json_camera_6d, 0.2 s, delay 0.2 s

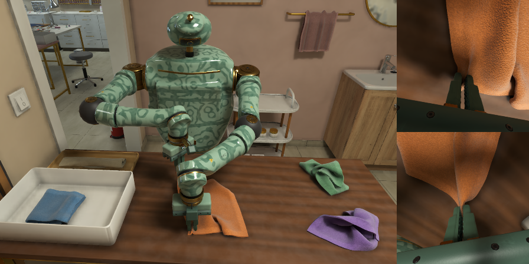R -69 136 955, 0 86 52, -68 38 -62, 4. L -19 296 811, 0 86 51, 100 -2 3, 7. Base. Camera 686, 0 -86 -51
{"right": {"position": [-0.069, 0.136, 0.955], "rotation": [0.729, 0.351, -0.588, -0.685, 0.378, -0.623], "gripper": 0.004}, "left": {"position": [-0.019, 0.296, 0.811], "rotation": [-0.036, -0.513, 0.858, 0.999, -0.018, 0.031], "gripper": 0.007}, "base": [0.000, 0.000, 0.000]}

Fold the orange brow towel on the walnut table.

{"right": {"position": [-0.069, 0.136, 0.955], "rotation": [0.727, 0.353, -0.590, -0.687, 0.377, -0.621], "gripper": 0.001}, "left": {"position": [-0.017, 0.298, 0.811], "rotation": [-0.036, -0.514, 0.857, 0.999, -0.018, 0.031], "gripper": 0.004}, "base": [0.000, 0.000, 0.000]}
